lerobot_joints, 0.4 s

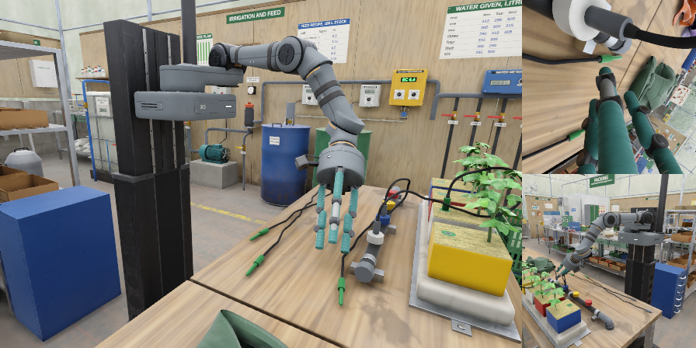R joints -62 78 84 62 -95 49 -31, 612 -195 63, 16 -73 -67, 92 -15 37, 39. Torso joints 863. Base. Camera 724 -691 320, -46 85 -25, 87 49 2
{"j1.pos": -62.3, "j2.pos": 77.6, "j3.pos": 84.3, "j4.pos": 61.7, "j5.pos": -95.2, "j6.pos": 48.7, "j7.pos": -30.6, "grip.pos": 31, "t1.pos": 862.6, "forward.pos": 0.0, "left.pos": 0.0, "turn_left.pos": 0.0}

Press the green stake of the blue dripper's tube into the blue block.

{"j1.pos": -51.1, "j2.pos": 67.6, "j3.pos": 91.8, "j4.pos": 52.7, "j5.pos": -94.3, "j6.pos": 47.9, "j7.pos": -32.6, "grip.pos": 17, "t1.pos": 862.7, "forward.pos": 0.0, "left.pos": 0.0, "turn_left.pos": 0.0}
